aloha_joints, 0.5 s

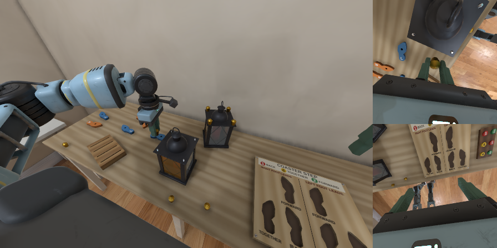R joints -3 141 39 105 134 -81 40, 437 -267 405, 0 0 -100, 0 -100 0, 110. L joints 117 58 -90 108 94 -93 150, 472 300 230, -2 0 -100, -98 -17 2, 24. Torso joints 442. Base. Head 23 40. Camera 171 33 592, 70 30 -65, 39 -92 0
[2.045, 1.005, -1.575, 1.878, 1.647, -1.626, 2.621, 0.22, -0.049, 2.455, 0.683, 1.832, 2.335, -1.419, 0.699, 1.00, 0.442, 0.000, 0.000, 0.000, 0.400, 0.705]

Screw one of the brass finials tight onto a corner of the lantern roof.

[2.011, 0.804, -1.590, 1.579, 1.609, -1.593, 2.845, 0.00, -0.051, 2.455, 0.682, 1.833, 2.334, -1.417, 0.700, 1.00, 0.443, 0.000, 0.000, 0.000, 0.400, 0.704]
